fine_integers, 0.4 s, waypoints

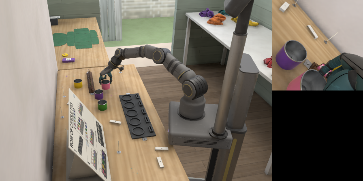R 589 -294 67, 0 0 -100, 95 32 0, 33, tips 13 8 104, 13 70 105, 5 36 55. Base. Camera 240 1217 971, 8 -84 -53, -99 -10 1
58873,-29420,6733,18285,25493,34,3264,1263,798,10447,1277,6994,10544,527,3650,5521,0,0,0

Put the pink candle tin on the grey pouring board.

54263,-22383,10572,14687,27826,47,1802,1294,1967,10362,1365,5834,10450,528,3763,5319,0,0,0
